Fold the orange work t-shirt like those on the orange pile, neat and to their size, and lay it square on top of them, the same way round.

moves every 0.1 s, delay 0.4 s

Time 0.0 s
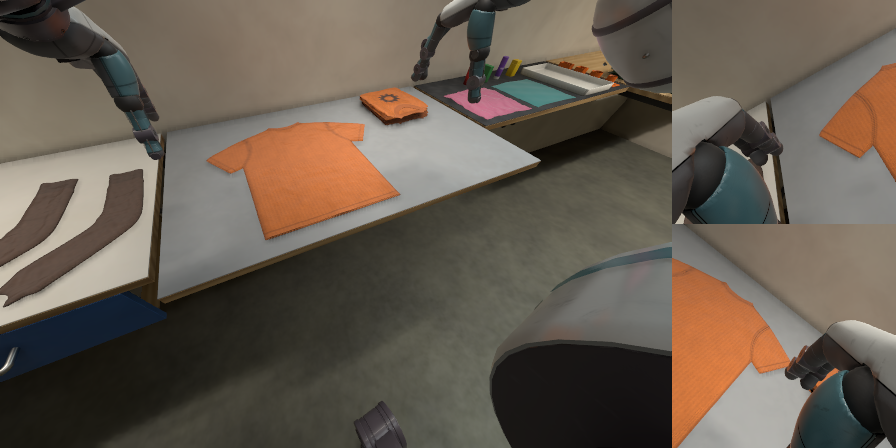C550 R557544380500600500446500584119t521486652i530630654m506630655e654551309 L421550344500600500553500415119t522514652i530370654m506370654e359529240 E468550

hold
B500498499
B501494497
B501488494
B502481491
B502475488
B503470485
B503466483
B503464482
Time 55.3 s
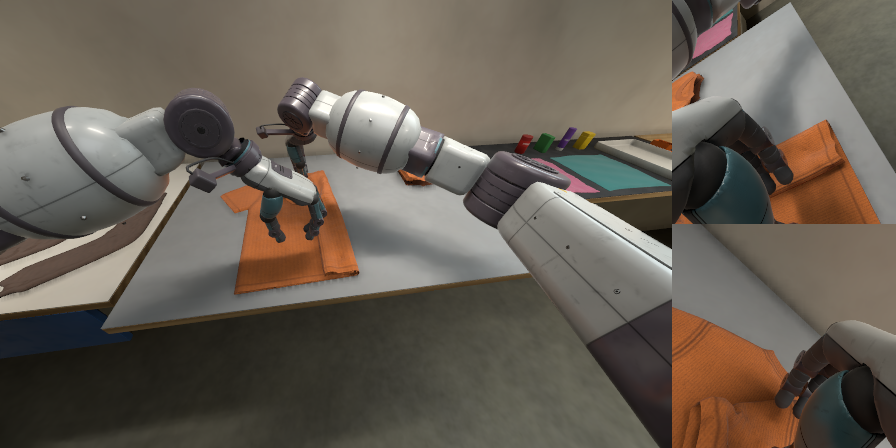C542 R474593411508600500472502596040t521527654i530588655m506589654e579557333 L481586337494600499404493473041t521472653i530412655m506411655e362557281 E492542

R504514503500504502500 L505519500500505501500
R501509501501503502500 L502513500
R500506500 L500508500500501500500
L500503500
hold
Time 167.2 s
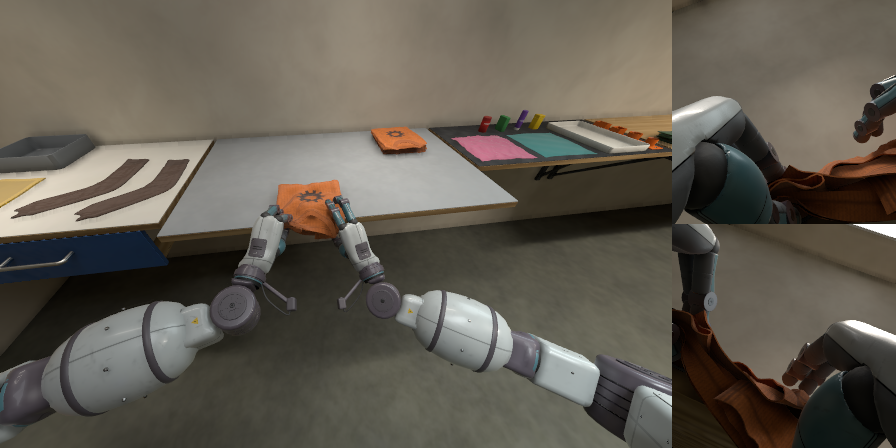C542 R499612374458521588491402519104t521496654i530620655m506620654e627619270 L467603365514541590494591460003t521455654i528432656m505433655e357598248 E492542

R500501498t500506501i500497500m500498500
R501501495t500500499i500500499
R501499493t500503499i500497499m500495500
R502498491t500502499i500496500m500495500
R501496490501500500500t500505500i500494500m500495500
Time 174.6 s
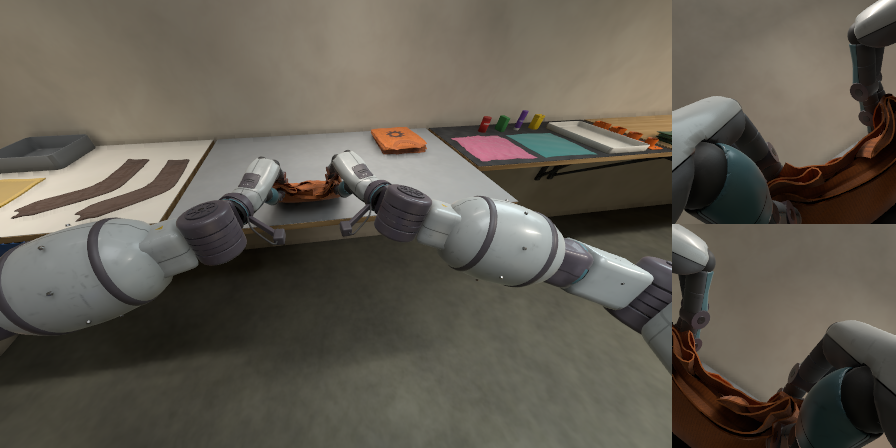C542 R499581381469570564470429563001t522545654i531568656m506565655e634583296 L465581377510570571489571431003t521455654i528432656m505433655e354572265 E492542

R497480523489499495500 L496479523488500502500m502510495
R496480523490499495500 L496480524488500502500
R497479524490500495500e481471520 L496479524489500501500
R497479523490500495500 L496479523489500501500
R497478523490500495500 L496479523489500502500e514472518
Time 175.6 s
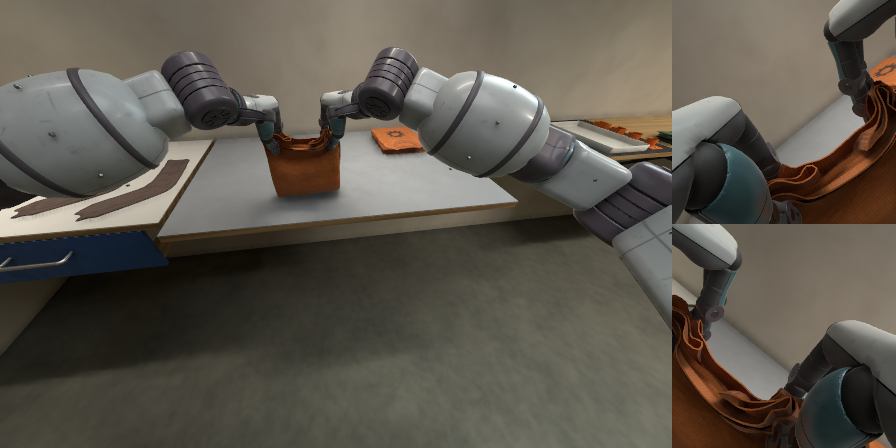C542 R497561404483593534459462583001t522545654i531568656m506565655e618554318 L462561399506593537485537408003t521455654i528432656m506433655e364543285 E492542

R499480510497500498500e487482507 L498480510496500501500
R499483508498500499500 L499483508
R500486505 L498486505499500501500e505489503
R500489503 L499489503e503491502
R501492502 L499492502e502493501
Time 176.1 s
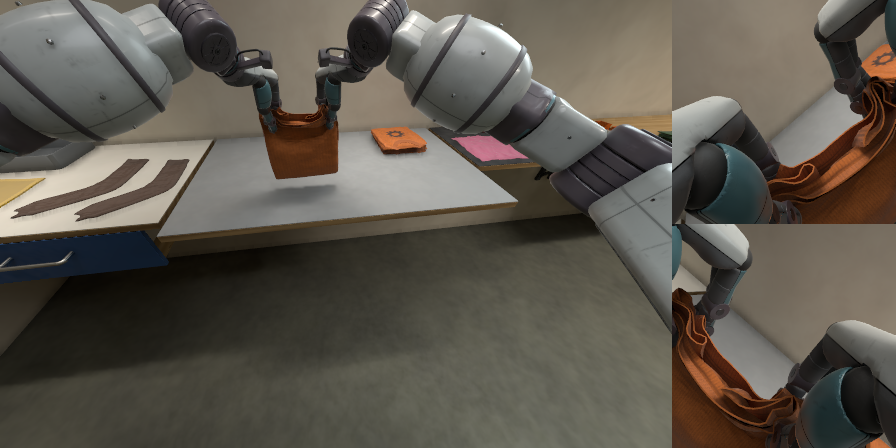C542 R495550413489597520457477587001t522545654i531568656m506565655e606544326 L460550408504597523484523404003t521456654i528432656m506434655e372533293 E492542

R500497501500500499500 L500497501
R500497501
hold
L499500500
hold
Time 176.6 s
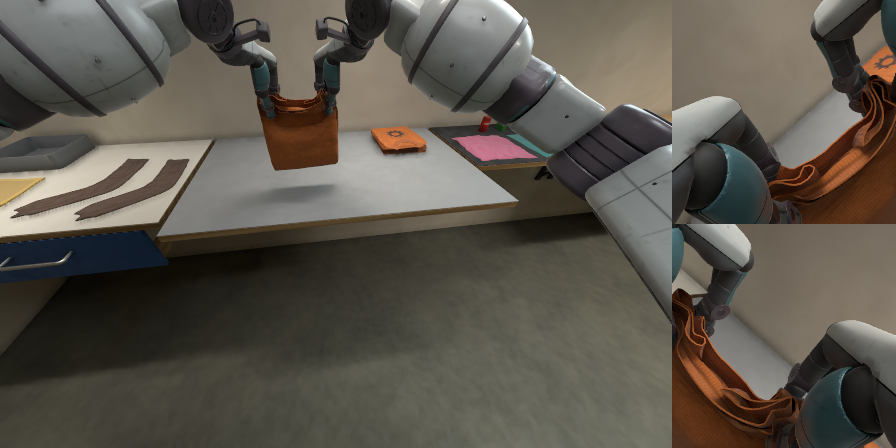C542 R495544416490598518456479588001t522545654i531568656m506565655e603539327 L460544411503598520484520404003t522456654i528432656m506434655e375528296 E492542

hold
hold
hold
hold
hold
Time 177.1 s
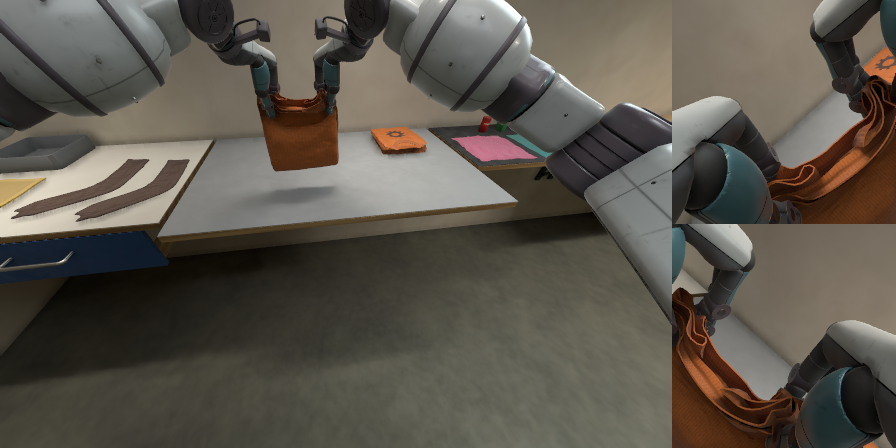C542 R495543416491598519456479587001t522545654i531568656m506565655e603538327 L460543411503598521484521404003t522456654i528432656m506434655e375528295 E492542

hold
hold
hold
hold
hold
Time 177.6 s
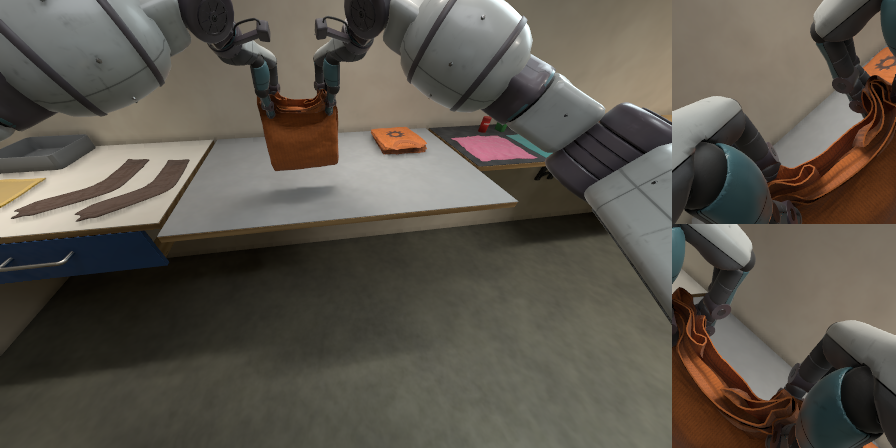C542 R495543416491598519456479587001t522545654i531568656m506565655e603538327 L460543411503598521484521404003t522456654i528432656m506434655e375528295 E492542

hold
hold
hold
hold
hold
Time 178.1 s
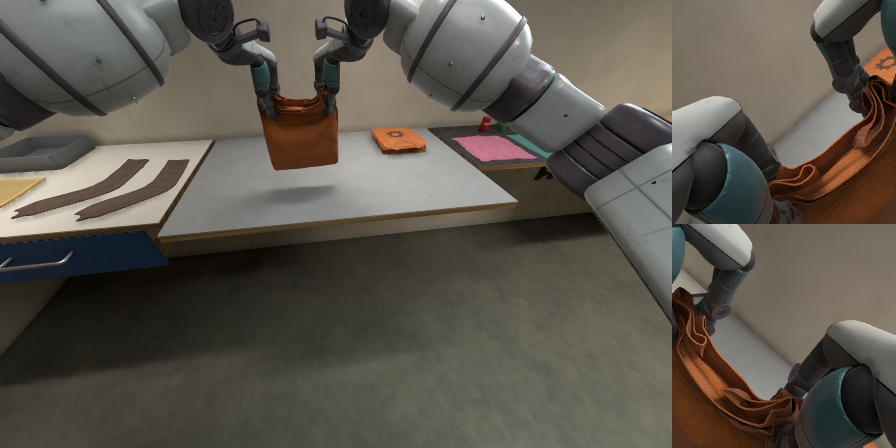C542 R495543416491598519456479587001t522545654i531568656m506565655e603538327 L460543411503598521484521404003t522456654i528432656m506434655e375528295 E492542

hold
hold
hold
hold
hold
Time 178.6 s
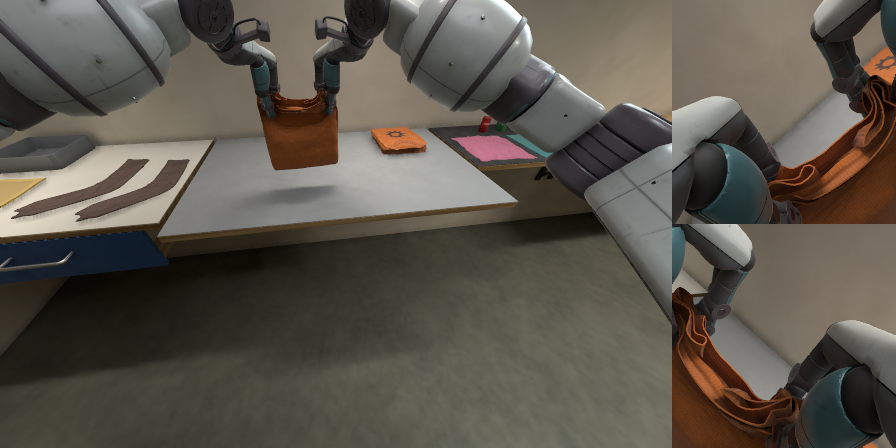C542 R495543416491598519456479587001t522545654i531568656m506565655e603538327 L460543411503598521484521404003t522456654i528432656m506434655e375528295 E492542

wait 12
B501498500
B503495500
B506491500
B508488500
B509485500
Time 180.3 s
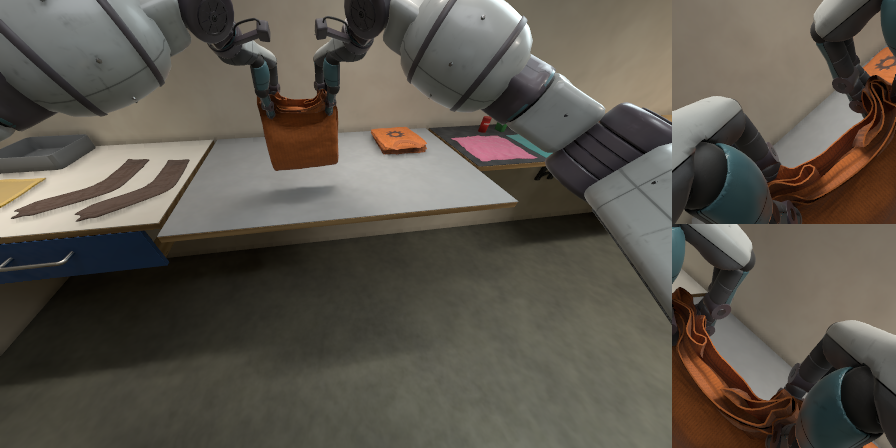C542 R495543416491598519456479587001t522545654i531568656m506565655e603538327 L460543411503598521484521404003t522456654i528432656m506434655e375528295 E492542

B511482500
B513479500
B515476500
B516473501
B518471501
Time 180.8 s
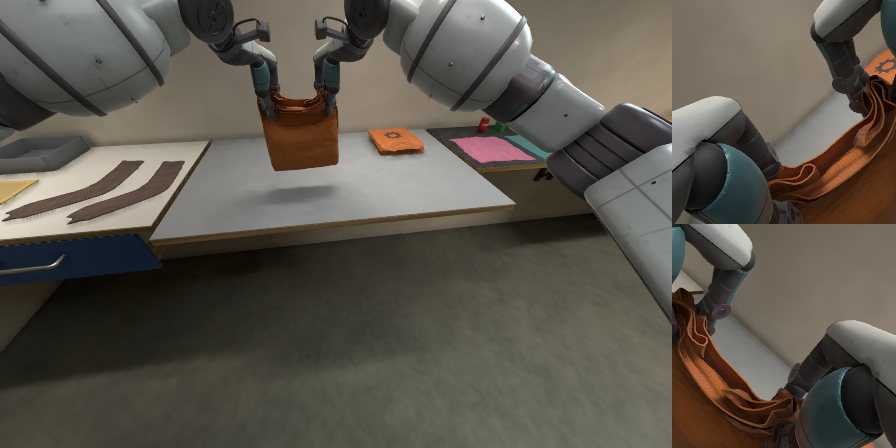C542 R495543416491598519456479588001t522545654i531568656m506565655e603538327 L460543411503598521484521404003t522456654i528432656m506434655e375528295 E492542

B519469500
B520467500
B521465500
B523463500
B524462500
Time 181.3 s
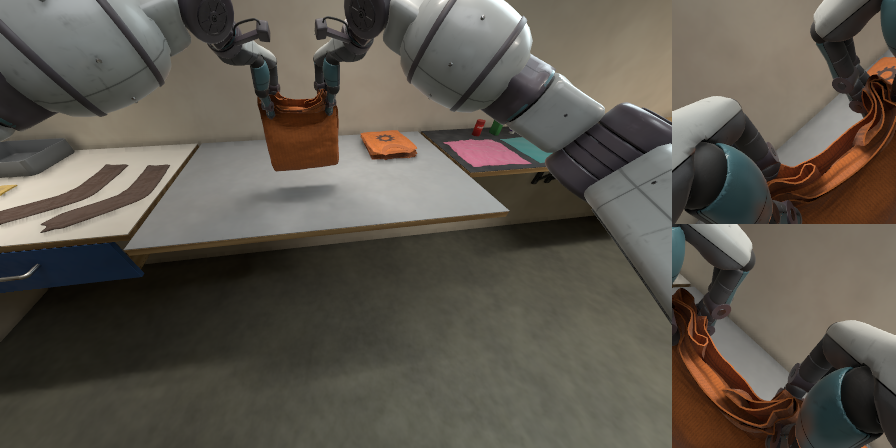C542 R495543416491598519456479588001t522545654i531568656m506565655e603538327 L460543411503598521484521404003t522456654i528432656m506434655e375528295 E492542

B525461501
B525460501
B525459500
B525458500
B526458500
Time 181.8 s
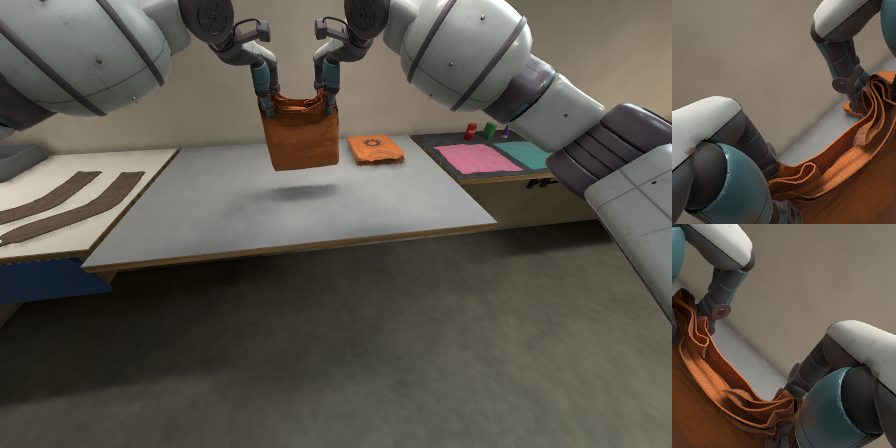C542 R495543416491598519456479587001t522545654i531568656m506565655e603538327 L460543411503598521484521404003t522456654i528432656m506434655e375528296 E492542

B526458500
B526459500
B525459501
B524460501
B524461500
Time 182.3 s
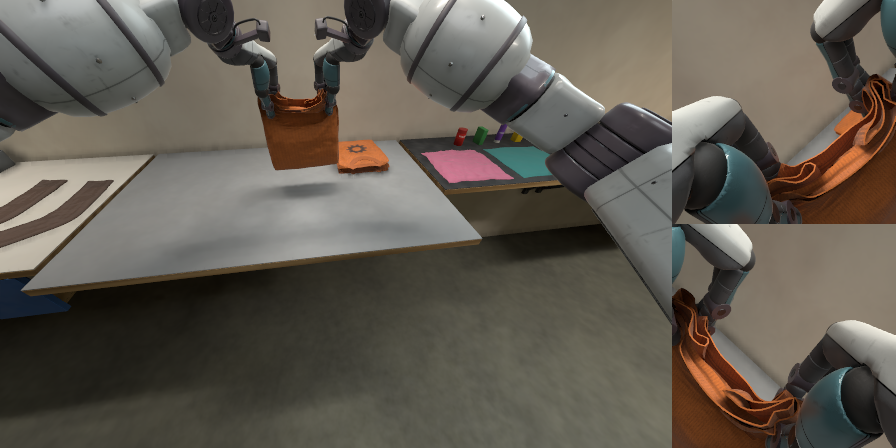C542 R495543416491598519456479587001t522545654i531568656m506565655e603538328 L460543411503598521484521404003t522456654i528432656m506434655e375528296 E492542

B523463500
B522464500
B521466501
B520468500
B519470500
